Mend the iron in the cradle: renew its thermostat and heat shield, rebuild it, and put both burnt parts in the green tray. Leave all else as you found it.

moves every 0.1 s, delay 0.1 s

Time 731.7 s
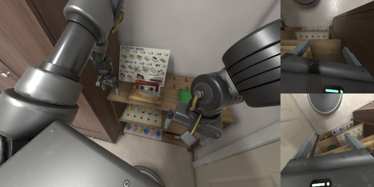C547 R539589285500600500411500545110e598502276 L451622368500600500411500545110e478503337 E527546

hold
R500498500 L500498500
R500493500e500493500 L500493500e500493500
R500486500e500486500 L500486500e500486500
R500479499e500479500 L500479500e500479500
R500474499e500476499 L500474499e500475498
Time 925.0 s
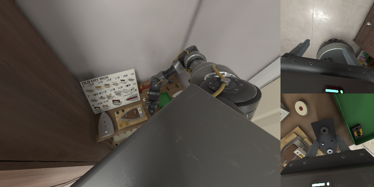C555 R525695348500600500600500506057e568583364 L431763139500600500468500595110e442644182 E460555

R501515500
R500512499
R500507499
R500502499
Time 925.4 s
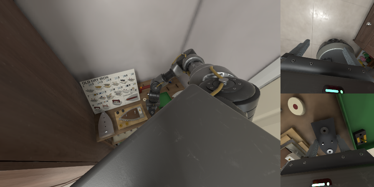C555 R526701348500600500600500508057e566587363 L431763139500600500468500595110e442644182 E460555

R500501500500500500516
hold
hold
hold
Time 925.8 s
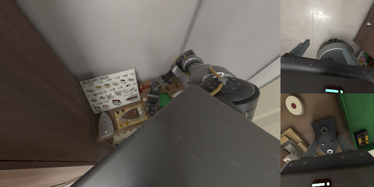C555 R526702348500600500600500508073e566587363 L431763139500600500468500595110e442644183 E460555

hold
hold
R500491500
R499481499500500500526
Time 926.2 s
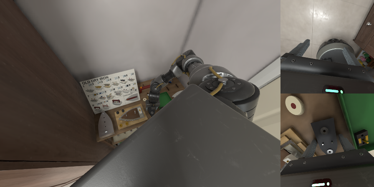C555 R526701348500600499600500508073e567586363 L431763139500600500468500595110e442644182 E460555

R496468499500502500500
R492460496500507500500
R480456493500521500500e491479509
R467458489500534500500
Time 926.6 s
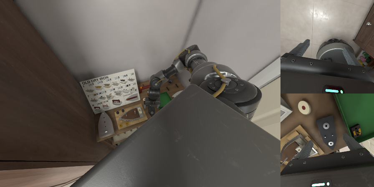C555 R522687347499600500600501497099e568579366 L431763139500600500468500595110e441644182 E460555

R456465486500545499500
R451474483500550499500
R451486483499552499500
R456495485499552500500e453508499
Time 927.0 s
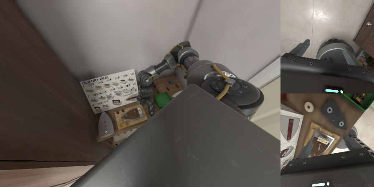C555 R505676341500600500578500437099e552578368 L432763139500600500468500595110e442644182 E460555

R465503488500546500500
R473507490500537500500
R483510494500523500500
R492511497500511500500
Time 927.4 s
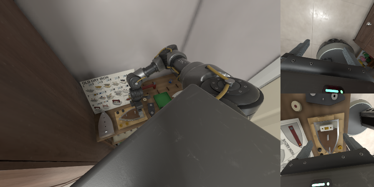C555 R493678337500600500537500407099e539583367 L432763139500600500468500595110e442644182 E460555

hold
R500503500
hold
hold
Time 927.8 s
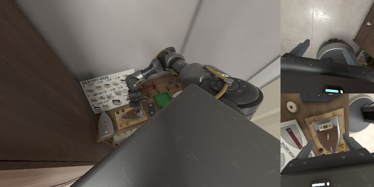C555 R492680337500600500534500406099e539584366 L431763139500600500468500595110e442644182 E460555

hold
R495506498
R490513496
R488521495
R489526496
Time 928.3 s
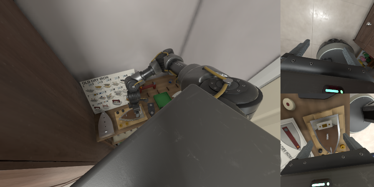C555 R489684336500600500534500406099e536587364 L431763139500600500468500595110e442644182 E460555

R494528497
R498526499
R500519500
R500513500
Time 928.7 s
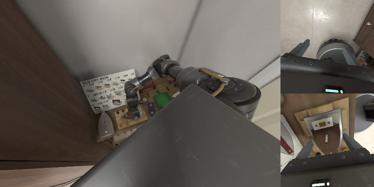C555 R488695335500600500534500406099e534594361 L431763139500600500468500595110e442644182 E460555

R500506500
hold
hold
R500500500
R500502500
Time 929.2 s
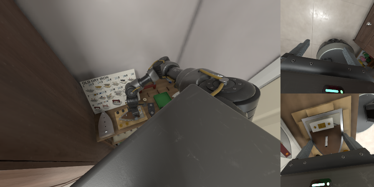C555 R488696335500600500534500406099e534595361 L432763139500600500468500595110e442644182 E460555

R500505500
R500506500
R500506500e497500499
R500500500e500500500
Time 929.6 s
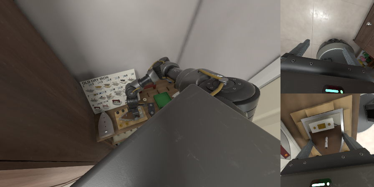C555 R488697335500600500534500406099e534595360 L431763139500600500468500595110e442644182 E460555

hold
hold
hold
hold
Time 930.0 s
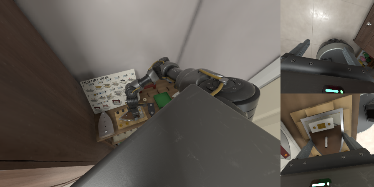C555 R488697335500600500534500406099e534595360 L432763139500600500468500595110e442644182 E460555

hold
R500498500
R500496500500500500484
R500496500
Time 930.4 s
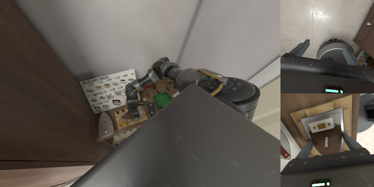C555 R488697335500600500534500406099e534595360 L432763139500600500468500595110e442644182 E460555

hold
R501499500
hold
hold
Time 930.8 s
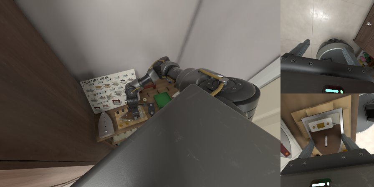C555 R488696335500600500534500406089e534595360 L432763139500600500468500595110e442644182 E460555

R501493500500500500494
R501485500
R501478501
R501476501
R501475500
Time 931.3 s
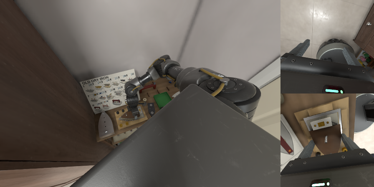C555 R488690335499600500534500406089e535591363 L432763139500600500468500595110e442644182 E460555

R502474501
R507474504500498499500
R514476509500494499500
R526479515500485500500
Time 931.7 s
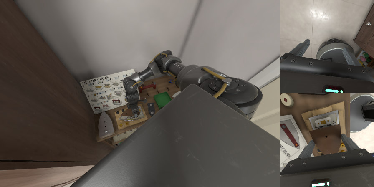C555 R489680336500600500536500407088e537585365 L432763139500600500468500595110e442644182 E460555

R538482523500476500500
R550487529499469500500e556475508
R555491533499466500500e562475504
R559495535500465500500e565478498
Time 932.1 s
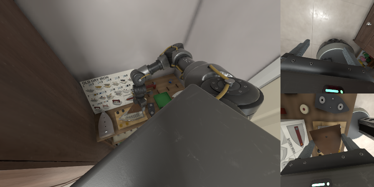C555 R505674345500600500565500424088e557576369 L432763139500600500468500595110e442644182 E460555

R559498535500465500500e563480493
R558501534500465500500
R558504535500464500500
R557507533501464500500
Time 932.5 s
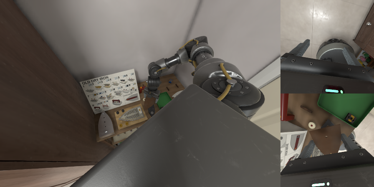C555 R528673359500600499593500462088e580569365 L431763139500600500468500595110e442644182 E460555

R553509531501465500500
R546512527501464500500
R539514524500465500500
R529516518500472500500
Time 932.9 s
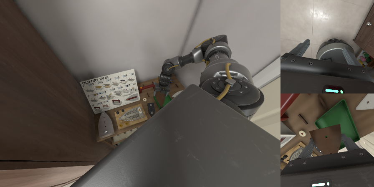C555 R547678371500600500600500510088e592567360 L431763139500600500468500595110e441644182 E460555

R521517513500479500500
R511516506501488500500
R505513503
R501507500
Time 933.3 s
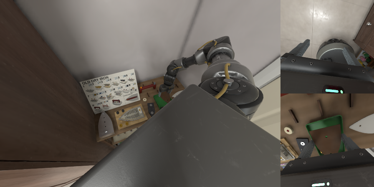C555 R555684375500600500594500534089e593569359 L431763139500600500468500595110e442644182 E460555

hold
hold
R500500500
hold
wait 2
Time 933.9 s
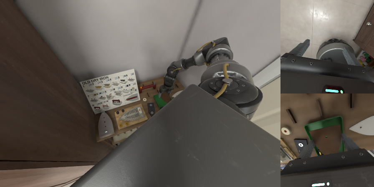C555 R555685375500600501594500534089e593569359 L431763139500600500468500595110e442644182 E460555

R499506499499499500500
R497514499499498500500
R497523499e485512505
R498528501500498500500
R499528500
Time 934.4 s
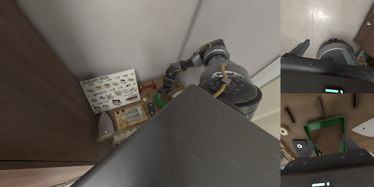C555 R554692375500600499593500536088e588573361 L431763139500600500468500595110e442644182 E460555

R500525499
R500518500
R500511500
R500505500
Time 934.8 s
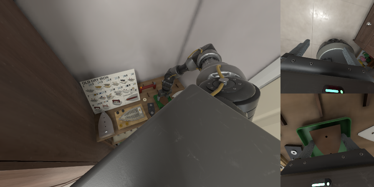C555 R554701375500600499593500537089e584579361 L431763139500600500468500595110e442644182 E460555

R500502500500500500510
R500500500500500500508
hold
hold
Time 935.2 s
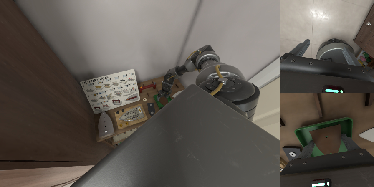C555 R554701375500600500593500537096e584579361 L432763139500600500468500595110e442644182 E460555

R500501500
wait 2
R500492500
R500484500500500500507
R502473501
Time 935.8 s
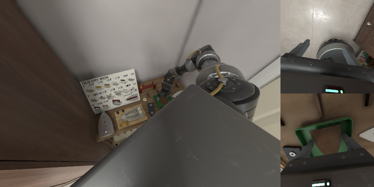C555 R554700375500600500593500537096e585577360 L431763139500600500468500595110e442644182 E460555

R506467501500497500500
R518465505500488500500
R533467509500476500500
R548474513500464500500
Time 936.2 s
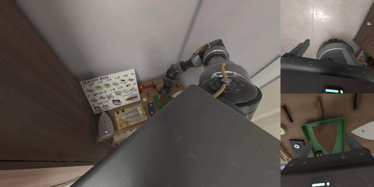C555 R559687377500600500589500546103e595568358 L432763139500600500468500595110e442644182 E460555

R556481515499456500500
R560488516500452500500
R559494516500450500500
R554500514500450500500
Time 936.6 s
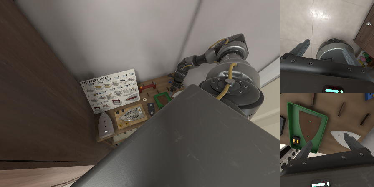C555 R580680382500600500548500588103e606562352 L431763139500600500468500595110e442644182 E460555

R547505513500452500500
R537509510500458500500
R528512508500467500500
R516513504500480500500
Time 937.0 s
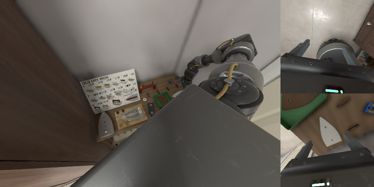C555 R598682387500600500488500599103e606563351 L431763139500600500468500595110e442644182 E460555

R507512502
R502507500
hold
hold
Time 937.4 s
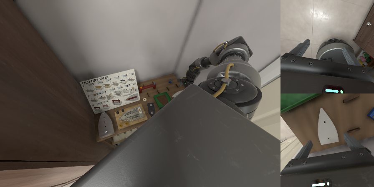C555 R601686388500600500476500597103e605565352 L431763139500600500468500595110e442644182 E460555

hold
hold
R507509501
R513518503
R514528503
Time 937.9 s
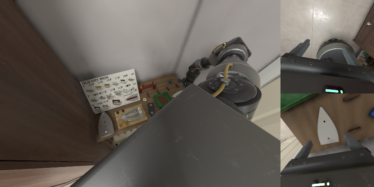C555 R604689388500600499477501597103e603568353 L432763139500600500468500595110e442644183 E460555

R510532502
R505528501
R502519500
R500509500
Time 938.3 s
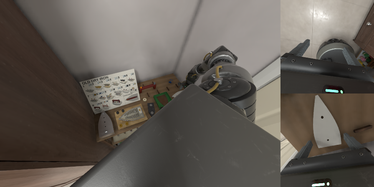C555 R606700389500600499477501597103e597577353 L431763139500600500468500595110e442644182 E460555

hold
hold
R499500500
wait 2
R500500500
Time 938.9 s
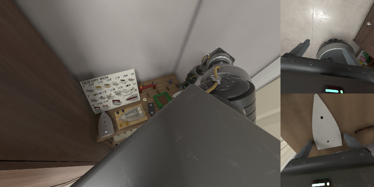C555 R606701389500600500477500597103e597578354 L431763139500600500468500595110e442644182 E460555

R500502500
R500505500
R500506500
R500506499
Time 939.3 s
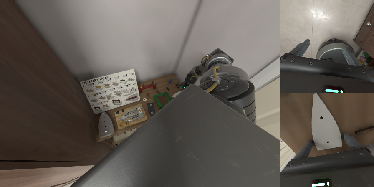C555 R606702389500600500477500597103e596580354 L432763139500600500468500595110e442644183 E460555

R500500500
hold
hold
hold
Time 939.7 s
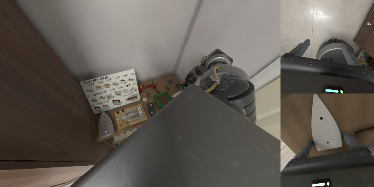C555 R606702389500600500476500597103e596579353 L431763139500600500468500595110e442644182 E460555

hold
hold
hold
R501499499500500500480
hold
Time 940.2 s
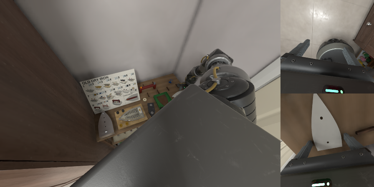C555 R606702389500600500477500597103e596579354 L431763139500600500468500595110e442644182 E460555

R500499500
hold
hold
hold
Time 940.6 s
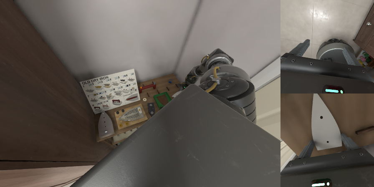C555 R606702389500600500477500597089e596579354 L431763139500600500468500595110e442644182 E460555

R500500500500500500494
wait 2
R500493499
R499484499
R495473498
R488466495
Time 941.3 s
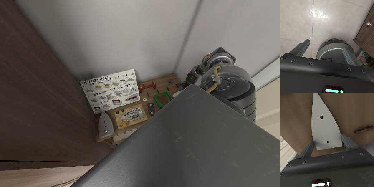C555 R606698388500600500477500597089e600574353 L431763139500600500468500595110e442644182 E460555

R477461489
R465460484
R455464479
R448470477500499500500
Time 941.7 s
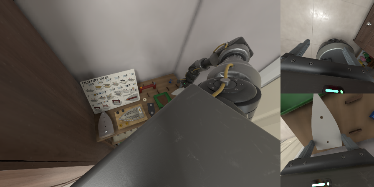C555 R595683384500600501477499597089e608561350 L431763139500600500468500595110e442644182 E460555

R445476475
R444479475499498500500
R443483474499498500500
R442486475499498500500
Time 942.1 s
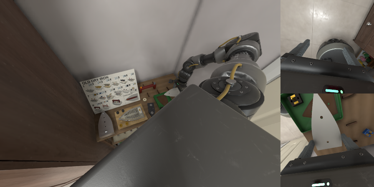C555 R574674374500600501475500597089e608559350 L431763139500600500468500595110e442644182 E460555

R441488474500498500500e475504519
R441490474500498500500e468505522
R442492473499498500500e462506524
R441494473499497500500
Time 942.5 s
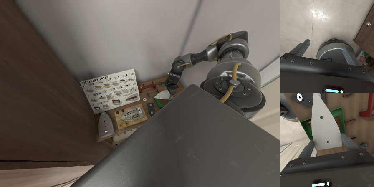C555 R551669364500600501472499596089e596561358 L431763139500600500468500595110e442644182 E460555

R440496473500497500500
R440497473500497500500
R440499472
R441501473499498500500
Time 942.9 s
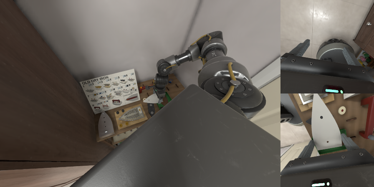C555 R528668354500600500469500595089e575566367 L431763139500600500468500595110e442644182 E460555

R441504473e430512512
R442506473500498500500
R445509475
R450512477
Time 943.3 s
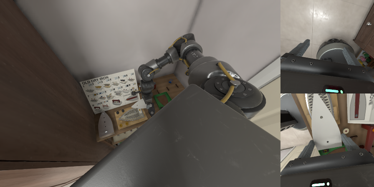C555 R505670343501600500466500594089e548572370 L431763139500600500468500595110e442644182 E460555

R459515481
R468517485500499501500
R479520490
R488520494
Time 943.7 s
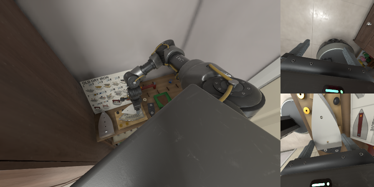C555 R490676336500600500466500594089e533579367 L432763139500600500468500595110e442644182 E460555

R495517498
R498512500
R500506500
hold
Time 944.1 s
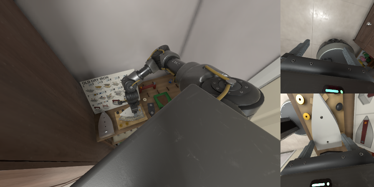C555 R488682335500600500466500594089e531582365 L432763139500600500468500595110e442644182 E460555

R500500500
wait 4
R501500500
R501501500
R502503500
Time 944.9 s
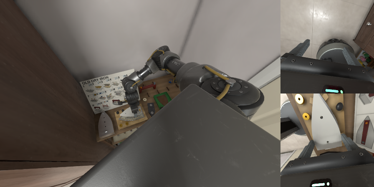C555 R488682335500600500466500594089e531582365 L432763139500600500468500595110e442644182 E460555

R501505500
R501506500
R500506500500499500500
R500506500
